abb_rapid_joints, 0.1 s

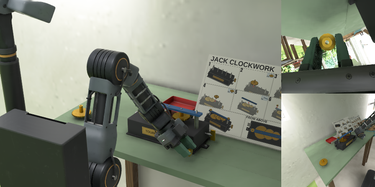R joints 1 10 131 -64 52 -30, 407 -140 52, 9 -71 -70, 96 -13 26, 27. Torso joints 378. Base. Camera -885 -710 893, 79 46 -41, 49 -87 -3
MoveAbsJ [1.0,10.4,131.3,-63.7,52.2,-29.7], vmax, fine, tool0;
g_MoveTo 27.1;
Set_torso [377.6];
Set_base [0.0,0.0,0.0];

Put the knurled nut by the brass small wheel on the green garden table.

MoveAbsJ [-1.1,16.2,130.1,-66.8,58.7,-35.8], vmax, fine, tool0;
g_MoveTo 0.0;
